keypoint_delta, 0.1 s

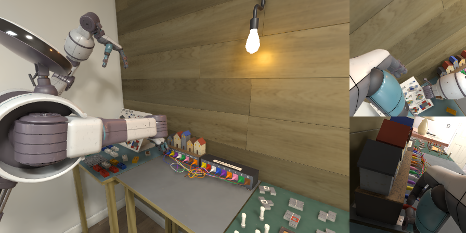R -83 537 1194, 32 94 8, 64 -15 -75, 0, tips 22 45 133, 27 72 136, 9 56 78. L -357 -77 1109, 0 100 0, -69 0 -73, 119, tips 21 14 152, 30 -130 154, 6 -130 154. Base. Camera 570, 0 22 98, 100 2 0

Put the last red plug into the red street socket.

R489504488507496511513495504t500495500i500504499m500500500 L500500500 B500500500
